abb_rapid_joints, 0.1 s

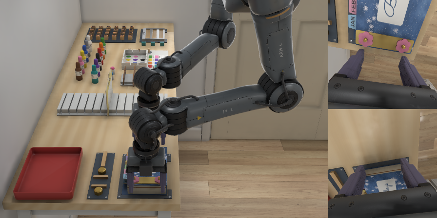R joints 0 -3 -53 86 15 -87 -52, 289 80 55, -1 3 -100, -100 0 1, 75. L joints -22 -7 10 109 15 -87 64, 288 295 54, 0 -3 -100, -100 0 0, 75. Torso joints 678. Base. Camera 240 1187 872, 0 -84 -54, -100 -1 1
T_ROB_R: MoveAbsJ [0.0,-3.5,-52.7,85.9,14.5,-87.2,-51.7], vmax, fine, tool0;
T_ROB_R: g_MoveTo 75.4;
T_ROB_L: MoveAbsJ [-21.8,-6.8,10.1,109.3,14.6,-86.9,63.7], vmax, fine, tool0;
T_ROB_L: g_MoveTo 75.4;
Set_torso [677.9];
Set_base [0.0,0.0,0.0];

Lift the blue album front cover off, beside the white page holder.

T_ROB_R: MoveAbsJ [0.0,-4.1,-52.3,83.5,14.2,-85.3,-51.7], vmax, fine, tool0;
T_ROB_L: MoveAbsJ [-21.2,-7.7,10.8,107.2,14.4,-85.2,63.1], vmax, fine, tool0;
